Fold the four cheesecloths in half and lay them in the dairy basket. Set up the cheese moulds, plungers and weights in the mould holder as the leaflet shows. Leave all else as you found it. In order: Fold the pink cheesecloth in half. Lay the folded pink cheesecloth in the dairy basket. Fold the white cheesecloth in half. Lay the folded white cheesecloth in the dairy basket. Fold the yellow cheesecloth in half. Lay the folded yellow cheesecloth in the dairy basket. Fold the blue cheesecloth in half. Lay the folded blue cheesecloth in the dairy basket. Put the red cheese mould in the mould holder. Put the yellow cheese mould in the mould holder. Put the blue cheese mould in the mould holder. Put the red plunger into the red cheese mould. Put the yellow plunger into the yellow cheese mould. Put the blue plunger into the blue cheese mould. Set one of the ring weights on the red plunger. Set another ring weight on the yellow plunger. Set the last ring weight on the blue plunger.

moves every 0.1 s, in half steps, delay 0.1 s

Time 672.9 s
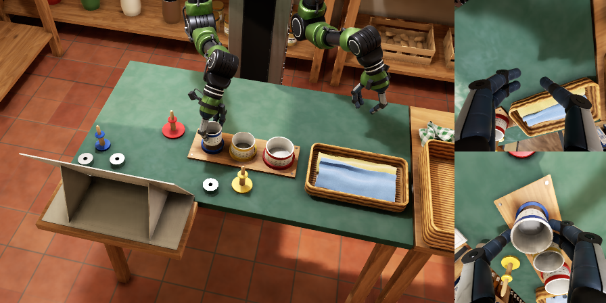C549 R493771509500600500551500586054t500465645i512536646m488537646e482738605 L621762529500600500572500431031t500525645i512477646m488477647e580742614

hold
hold
R500502503
hold
hold
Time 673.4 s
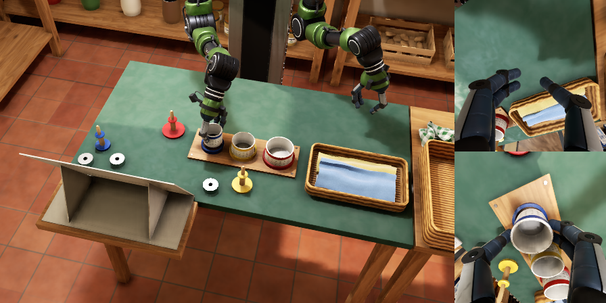C549 R493774510500600501551499586054t500465645i512536646m488537646e482738606 L621762529500600500572500431031t500525645i512477646m488477647e580742614

R500498503
hold
R498500501
R497502500
R496506498
R496506498
R497508500
R498510501
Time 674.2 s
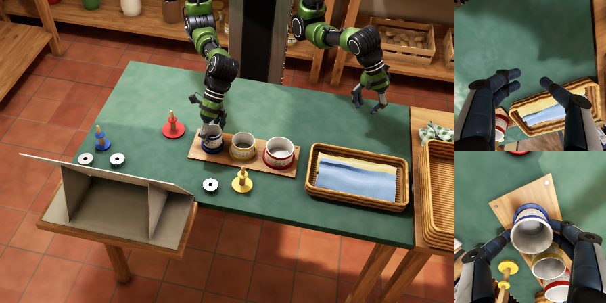C549 R493775510500600501551499586054t500465645i512536646m488537646e482738606 L621762529500600500572500431031t500525645i512477646m488477647e580742614

R500512503
R500514503
R500512503
R500512503
R500510503
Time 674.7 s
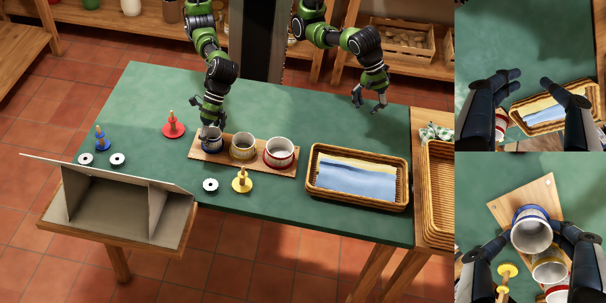C549 R493778510500600501551499586054t500465645i512536646m488537646e481738607 L621762529500600500572500431031t500525645i512477646m488477647e580742614

R498510501
hold
R498504501
hold
hold
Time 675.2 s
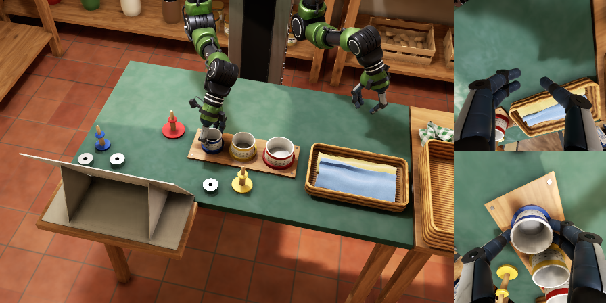C549 R493779509500600501551499586054t500465645i512536646m488537646e481739607 L621762529500600500572500431031t500525645i512477646m488477647e580742614

hold
Rt500510498i500492499m500491499
Rt500503500i500497500m500497500
Rt500499500i500501500m500501500
Rt500498500i500502500m500502500
Rt500497500i500503500m500503500
Rt500496500i500504500m500504500
Rt500492500i500507500m500507500
Ri500505500m500504500
hold
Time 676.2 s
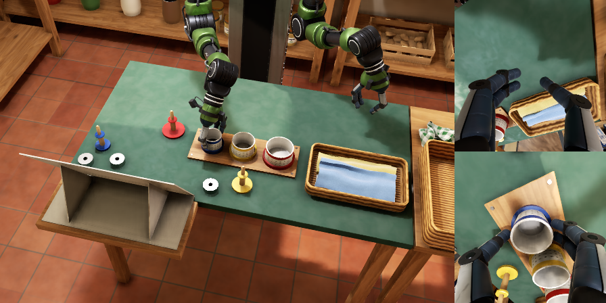C549 R493779509500600501551499586068t500458645i512543647m488543647e481739607 L621762529500600500572500431031t500525645i512477646m488477647e580742614

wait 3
R500488503
R500478503
R500466503
R497460502
R495452504
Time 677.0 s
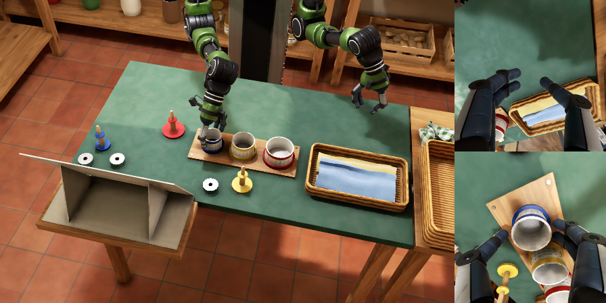C549 R493777510500600500551500586072t500455645i512544647m488544647e481739607 L621762529500600500572500431031t500525645i512477646m488477647e580742614

R490448507500502500500
R481446514500504500500
R468450521500508500500
R456454528500514500500
R447460533500516500500
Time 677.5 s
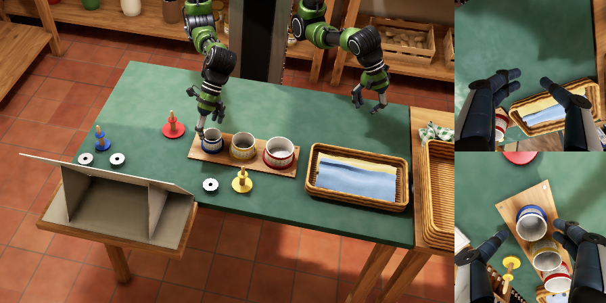C549 R490768511500600500552500585072t500455645i512544647m488544647e481738606 L621762529500600500572500431031t500525645i512477646m488477647e580742614

R439468536500520500500
R435476539500520500500
R433486543500520500500
R434492542501518502500
R437494540501518502500
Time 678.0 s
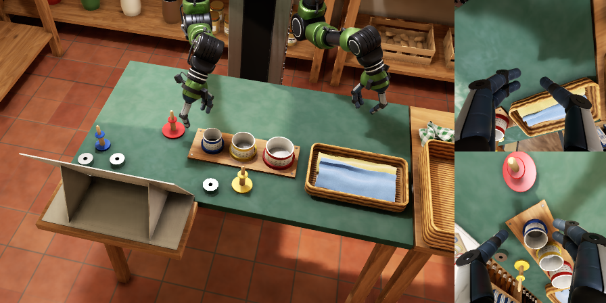C549 R480762517500600500561500579072t500455645i512544647m488544647e478740610 L621762529500600500572500431031t500525645i512477646m488477647e580742614

R439496536501516502500
R444496532500514500500
R447498533500512500500
R452500529500510500500
R456504525500508500500
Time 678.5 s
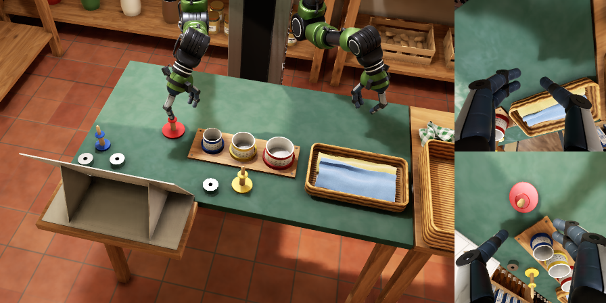C549 R469761524500600500570500572072t500455645i512544647m488544647e476741615 L621762529500600500572500431031t500525645i512477646m488477647e580742614

R463512521
R469520516501504502500
R475522514
R482522509
R489514508498502501500
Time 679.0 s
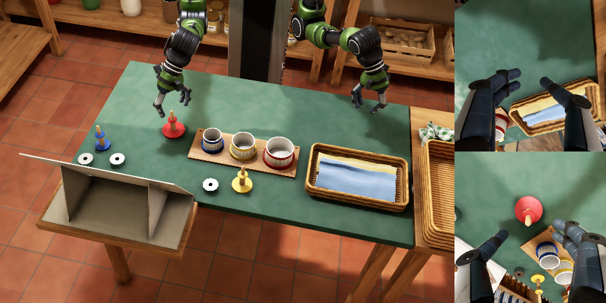C549 R460763528500600501573499568072t500455645i512544647m488544647e475741619 L621762529500600500572500431031t500525645i512477646m488477647e580742614

R494508505
hold
hold
hold
R498502501t500509500i500492500m500492500
R498506501t500512500i500488500m500488500
